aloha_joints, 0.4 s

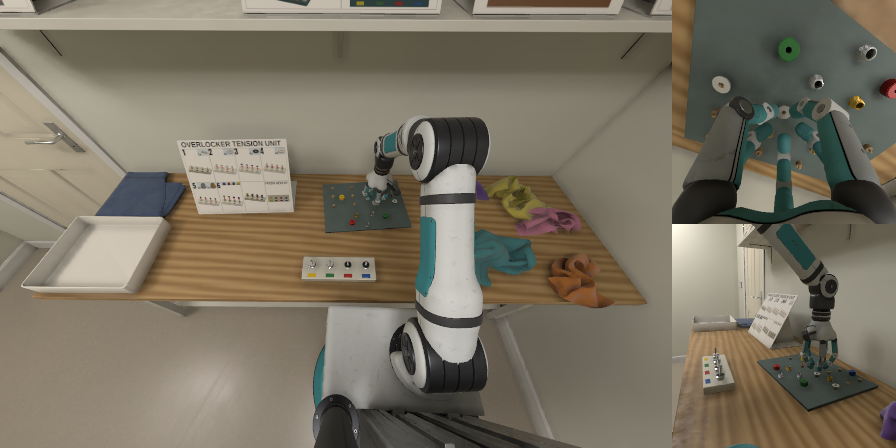R joints -5 43 88 0 49 -66, 659 49 55, 0 0 -100, 33 94 0, 31, tips 0 -24 147, 22 -7 147, 14 19 147, -14 19 146, -22 -7 146. Torso joints 668. Camera 15 190 782, 56 3 -83, 5 -100 0
[-0.080, 0.753, 1.538, 0.002, 0.850, -1.154, 0.20, 0.000, -0.024, 0.147, 0.022, -0.007, 0.147, 0.014, 0.019, 0.147, -0.014, 0.019, 0.146, -0.022, -0.007, 0.146, 0.668]

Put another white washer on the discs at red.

[-0.080, 0.800, 1.537, 0.002, 0.801, -1.154, 0.20, 0.000, -0.024, 0.147, 0.022, -0.007, 0.147, 0.014, 0.019, 0.147, -0.014, 0.019, 0.146, -0.022, -0.007, 0.146, 0.668]
